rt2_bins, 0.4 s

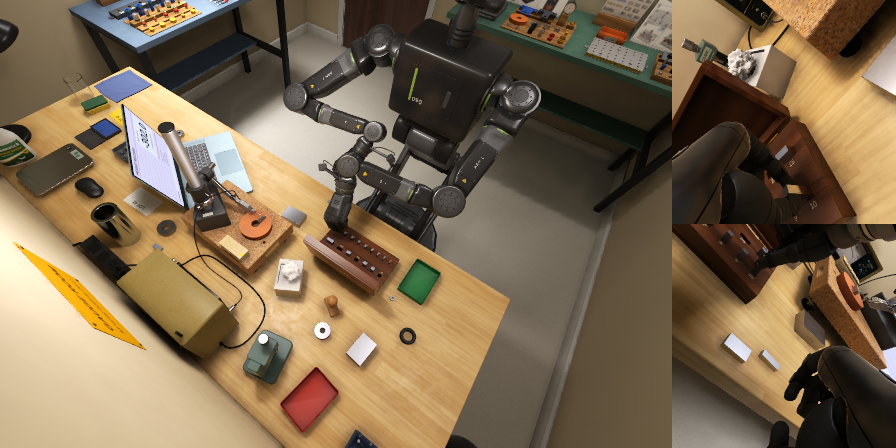R 292 -155 804, 4 -24 -97, 100 -6 6, 11, tips 17 28 106, 18 66 108, 6 43 74, -10 41 66, -21 39 59. L 468 -44 817, -5 27 -96, -100 -4 5, 0, tips 16 -36 124, 16 -56 125, 6 -45 63, -10 -43 56, -22 -42 51. Base. Camera 943 254 1712, -45 -30 -84, -60 80 4

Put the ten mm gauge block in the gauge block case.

0 128 128 128 128 128 128 226 128 128 128 128 128 128 128 128 128 128 128 128 128 128 128 127 127 126 137 121 128 255 128 128 128 128 128 128 128 128 128 128 128 128 128 128 128 128 128 128
